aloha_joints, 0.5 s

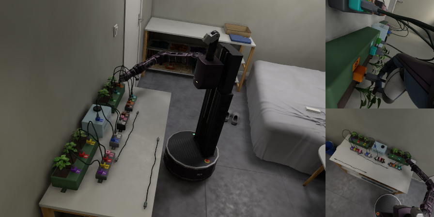R joints 76 41 -88 78 16 -10 -3, 708 -140 127, 90 -15 -40, 22 97 12, 0, tips 13 28 90, 16 42 91, 6 38 53, -8 36 47, -18 35 42. Torso joints 578. Base. Camera 858 1567 1075, -25 -78 -57, -97 23 12
[1.319, 0.715, -1.544, 1.362, 0.287, -0.176, -0.056, 0.00, 0.013, 0.028, 0.090, 0.016, 0.042, 0.091, 0.006, 0.038, 0.053, -0.008, 0.036, 0.047, -0.018, 0.035, 0.042, 0.578, 0.000, 0.000, 0.000]

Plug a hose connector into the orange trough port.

[1.275, 0.703, -1.521, 1.330, 0.260, -0.158, -0.062, 0.00, 0.017, 0.046, 0.080, 0.020, 0.026, 0.078, 0.006, 0.038, 0.052, -0.009, 0.036, 0.047, -0.018, 0.035, 0.043, 0.577, 0.000, 0.000, 0.000]
